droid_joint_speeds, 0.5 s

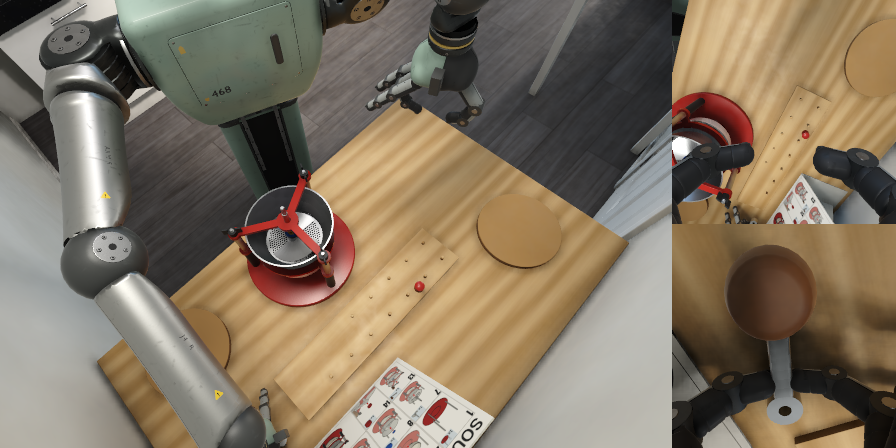R joints 90 9 -129 39 -63 29 -58, 696 -218 13, 0 0 -100, -100 -9 0, 8, tips 0 -15 128, 23 93 137, 0 11 130, -23 92 138. L joints 159 54 -121 136 -84 46 29, 344 260 353, 0 0 -100, 71 70 0, 40, tips 0 29 129, 23 -102 129, 0 -28 130, -23 -102 129. Torso joints 780. Base. Camera 708 -19 873, -42 10 -90, 37 93 -7

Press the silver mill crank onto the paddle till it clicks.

[0.06, 0.03, 0.03, 0.08, -0.04, -0.02, 0.01, 1.00, 0.000, 0.000, 0.000, 0.000, -0.021, 0.012, 0.000, 0.000, -0.004, 0.000, -0.015, 0.009, 0.00, 0.00, 0.00, 0.00, 0.00, 0.00, 0.00, 0.68, 0.000, 0.000, 0.000, 0.000, 0.000, 0.000, 0.000, 0.000, 0.000, 0.000, 0.000, 0.000, 0.000, 0.000, 0.000, 0.000]
